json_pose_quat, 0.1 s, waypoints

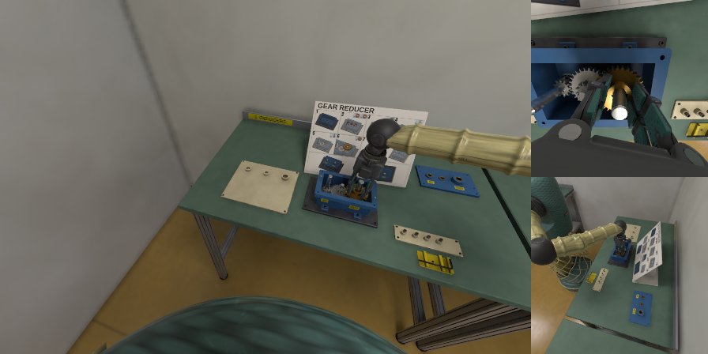R 705 -186 83, 0 0 -100, -36 -93 1, 36. Base. Camera 129 18 667, 68 16 -72, 24 -97 0
{"arm": {"position": [0.705, -0.186, 0.083], "rotation": [0.003, 0.983, -0.183, -0.001], "gripper": 0.036}, "base": [0.000, 0.000, 0.000]}

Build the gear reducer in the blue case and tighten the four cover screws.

{"arm": {"position": [0.705, -0.186, 0.084], "rotation": [0.003, 0.983, -0.183, 0.000], "gripper": 0.020}}
